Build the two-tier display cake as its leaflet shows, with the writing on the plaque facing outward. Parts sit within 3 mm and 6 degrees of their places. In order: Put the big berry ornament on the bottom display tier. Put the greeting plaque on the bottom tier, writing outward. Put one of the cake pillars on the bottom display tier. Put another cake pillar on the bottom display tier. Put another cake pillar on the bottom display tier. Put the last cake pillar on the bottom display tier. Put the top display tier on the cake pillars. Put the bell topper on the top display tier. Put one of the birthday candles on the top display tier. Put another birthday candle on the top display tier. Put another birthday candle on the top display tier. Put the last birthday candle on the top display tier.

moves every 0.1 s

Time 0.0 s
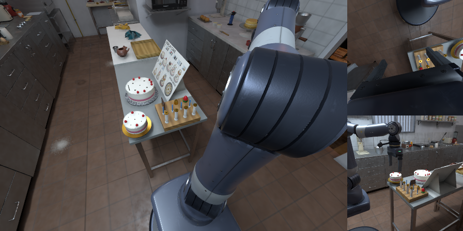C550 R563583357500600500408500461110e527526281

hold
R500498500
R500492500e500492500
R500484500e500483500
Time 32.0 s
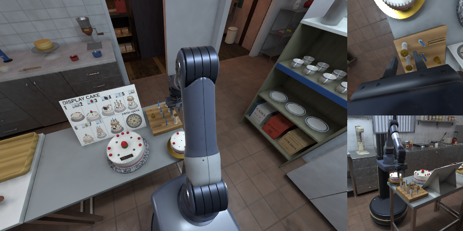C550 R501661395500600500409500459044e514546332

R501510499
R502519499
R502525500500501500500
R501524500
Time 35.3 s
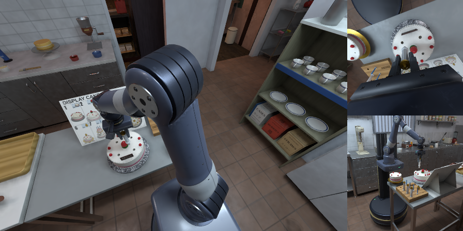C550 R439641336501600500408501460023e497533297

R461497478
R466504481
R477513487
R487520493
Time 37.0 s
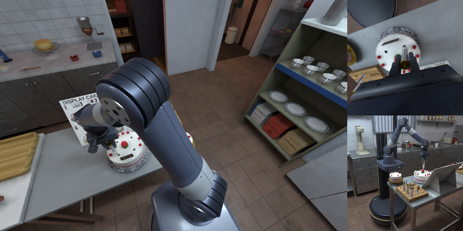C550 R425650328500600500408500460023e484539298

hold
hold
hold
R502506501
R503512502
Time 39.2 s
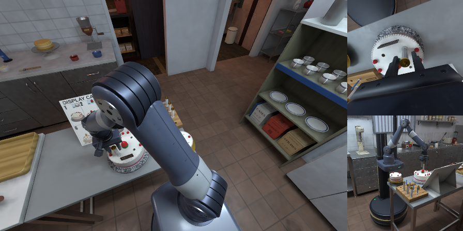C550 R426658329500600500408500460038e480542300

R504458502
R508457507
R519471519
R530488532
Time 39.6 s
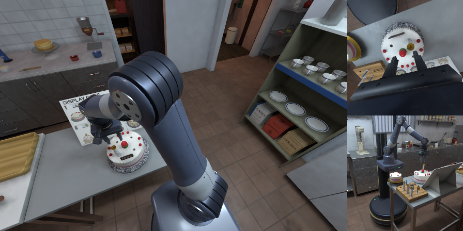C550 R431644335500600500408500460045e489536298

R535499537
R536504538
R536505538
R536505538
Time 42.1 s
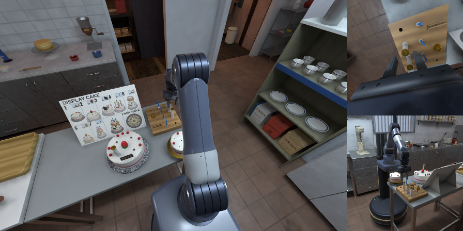C550 R496661409500600500408500460045e511554340

hold
hold
R500500499
R500500498
hold
R500499499
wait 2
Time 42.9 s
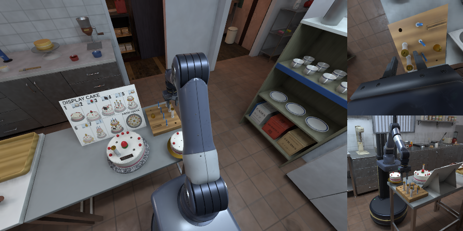C550 R496661409500600500408500460045e511554340

R501510499
R501520500
R501525500
R500525500
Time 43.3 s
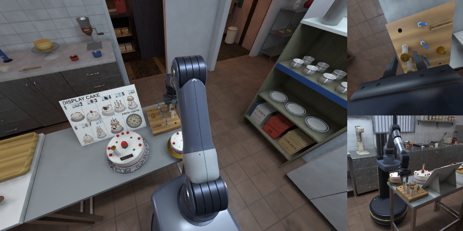C550 R496670409500600499408499460045e510557343

R500521499
R500514499501499500460
R501508499500499500460
R501503500500500500460
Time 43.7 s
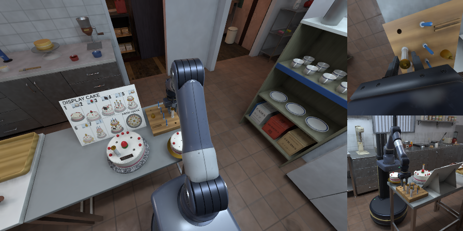C550 R496676409500600499409500459031e510561346

R501500500500500500464
R500500499
hold
hold
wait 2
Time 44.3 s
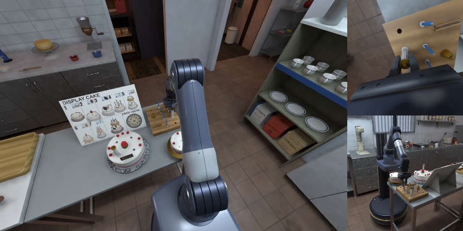C550 R496676409500600499409500459023e510561346

R501486499
R500472498
R499459497
R496453494
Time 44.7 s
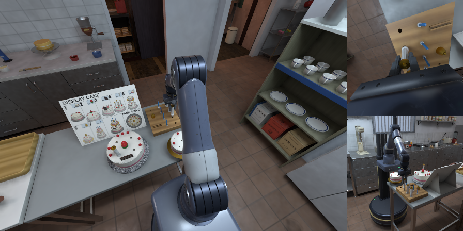C550 R496665408500600500409500459023e510556342

R489454487
R481462478
R473474469
R469486464
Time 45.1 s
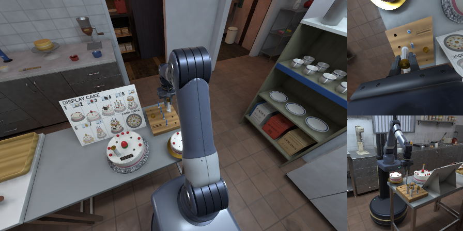C550 R488649399500600500409500459023e509546330

R466492462
R465495462
R464496462
R464496465
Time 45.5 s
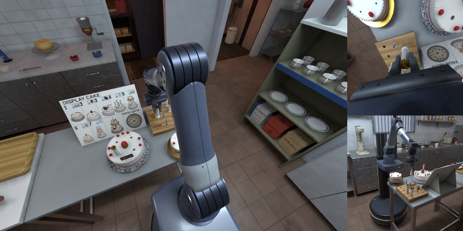C550 R473646383500600500409500459023e504540320

R462496466
R460496467
R459497470
R458497472
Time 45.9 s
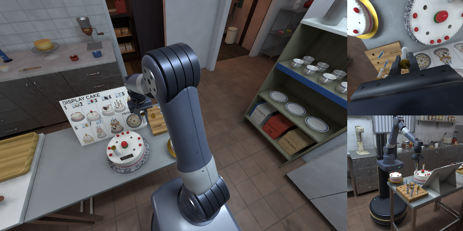C550 R455645368500600500409500459023e497538313

R457496474
R457496476
R455496477
R456496479
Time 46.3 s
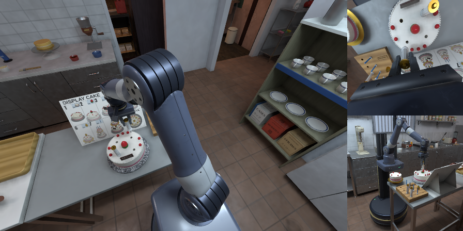C550 R436643357501600500409501459023e489540309

R460497480
R464499482
R472505486
R481512491
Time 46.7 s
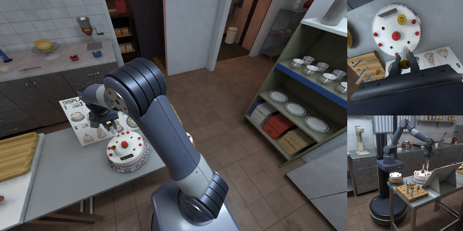C550 R420644350501600500409501459023e481544307

R490513495
R497511498
R501507499
R502504500
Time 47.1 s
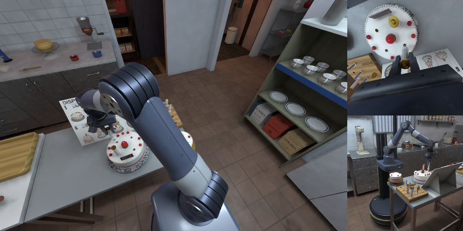C550 R417649348500600500409500459023e478546308

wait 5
R502499500
hold
hold
hold
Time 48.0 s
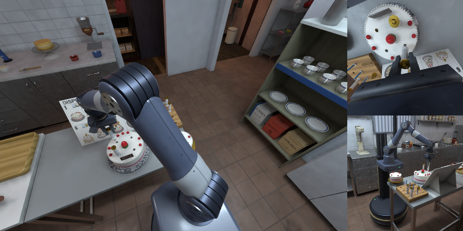C550 R417650348500600500409500459023e478546308

R502506500
R502512500
R501513500
R501512500
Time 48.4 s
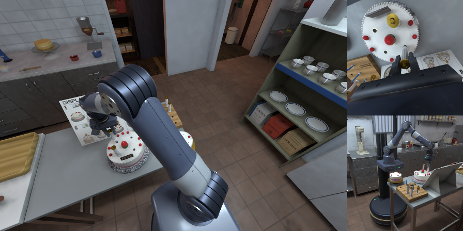C550 R417655348500600500409500459023e476548309

R501512500
R502513500
R502514500
R501512500
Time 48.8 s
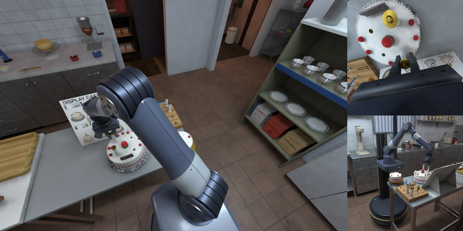C550 R418661348500600499409500459023e474550311

R501507500
hold
hold
R501499499500500500513
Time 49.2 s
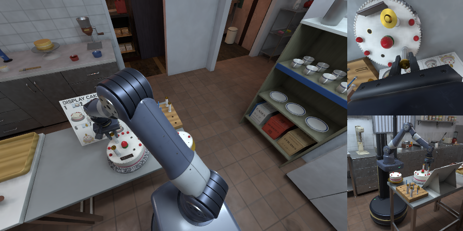C550 R417662348500600500409500459023e473551311

hold
hold
R502499500
hold
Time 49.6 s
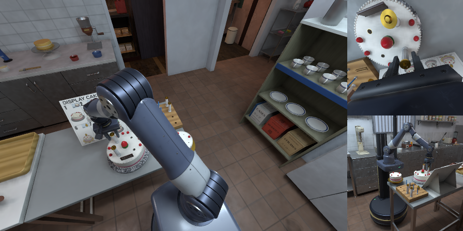C550 R418662348500600500409500459036e473551311

hold
hold
R501486500
R501471500
R504460502
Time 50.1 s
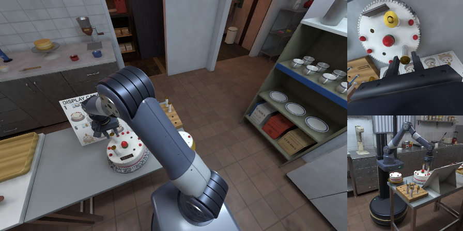C550 R418656348500600500409500459036e475549310

R508457506500501500509
R519470518
R530488529500500500500
R537499535
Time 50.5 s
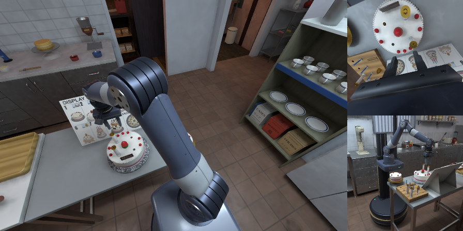C550 R425644356500600500408500460045e483544310

R538503535
R537505535
R538505536
R538505535
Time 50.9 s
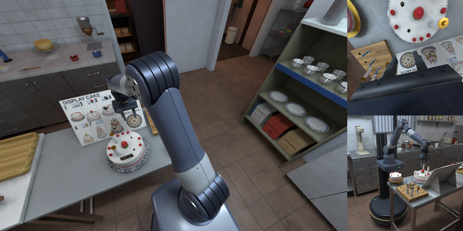C550 R441646372500600499408500460045e489544317

R537505535
R537505536
R537504535
R538504535
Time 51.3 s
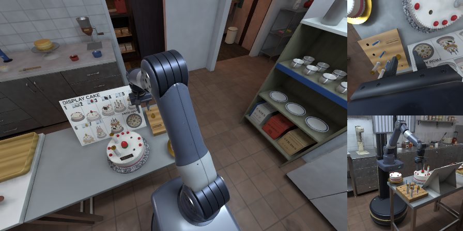C550 R457648388500600499408499460045e495547326

R538505535
R536505535
R537505535
R537504535
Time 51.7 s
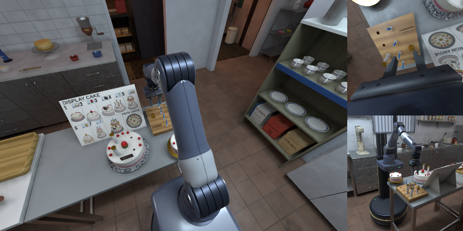C550 R472651404500600499408499460045e501552335

R536504534
R532505530
R529506527
R523511521501501500500
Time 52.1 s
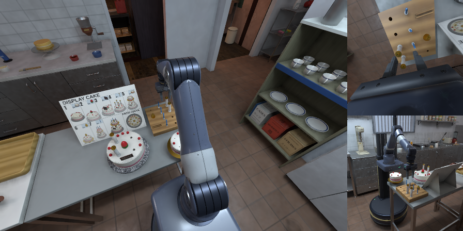C550 R486653419500600499408499460045e507560344

R515515513
R508515507
R502511502
R501507500
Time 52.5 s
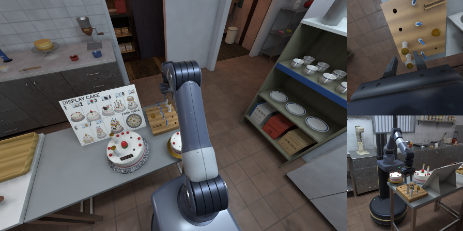C550 R490659423500600500408499461045e508564348

R501504499
hold
R500500499
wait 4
R500499499
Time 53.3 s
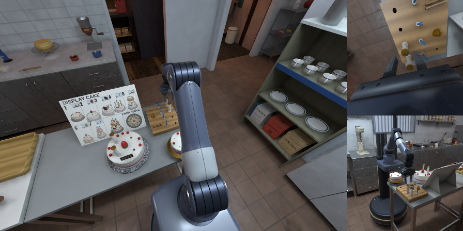C550 R490661423500600500408500461045e508565348

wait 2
R500499499
hold
R500501499
R501510499
R501520498
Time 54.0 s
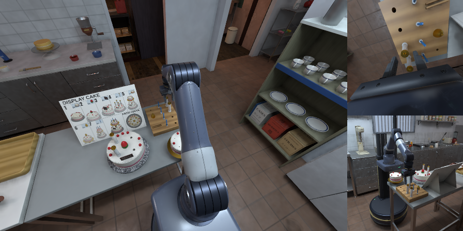C550 R490664423500600500408500461045e508565349

R501525498
R501526499
R501521499
R501515499500500500460
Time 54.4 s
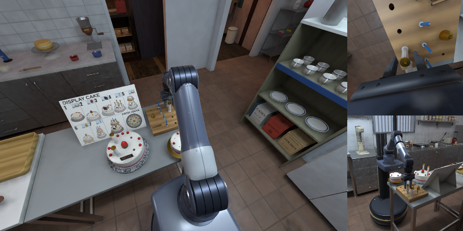C550 R490674422500600499408500461044e507570352

R500508499500500500460
R500503500500500500461
hold
hold
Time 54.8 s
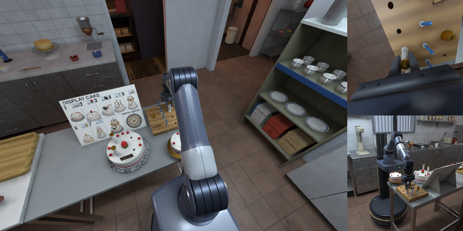C550 R490676422500600499408500461023e507572353

hold
R501487499
R500472498
R499460497
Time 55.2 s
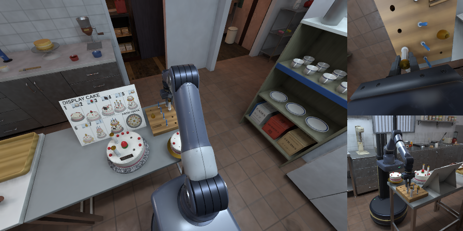C550 R490668422500600500408500461023e507568351

R497455495
R490454487
R482461478
R475474470
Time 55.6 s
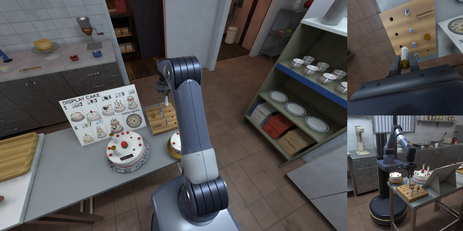C550 R484650415500600500408500461023e506557342

R470484465
R469491463
R469495461
R470496460
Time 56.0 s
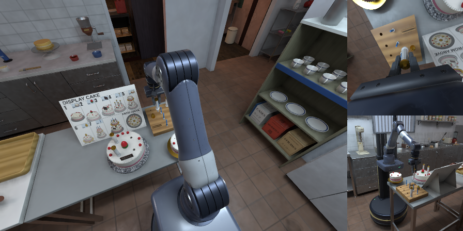C550 R471647398500600500408500461023e502549331

R471496459
R473496458
R475496456
R478496456
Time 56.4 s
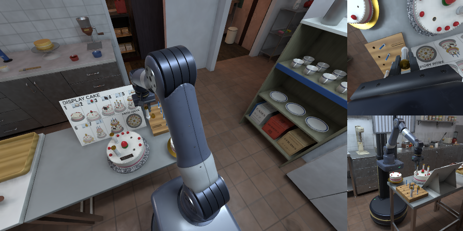C550 R459645380500600500408500461023e498542320

R480496455
R481496453
R483496452
R485496453
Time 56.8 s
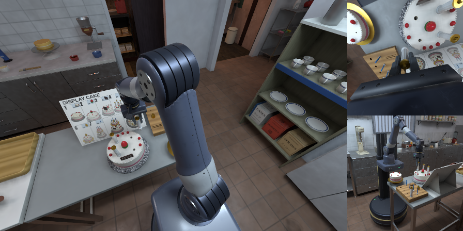C550 R451644359500600500408500461023e497537309

R486496454
R488497458
R489499462
R492506470
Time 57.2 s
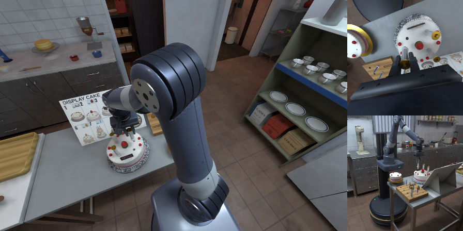C550 R446643341500600500408500461023e498533299

R495513480
R497513490
R499511496
R501507500
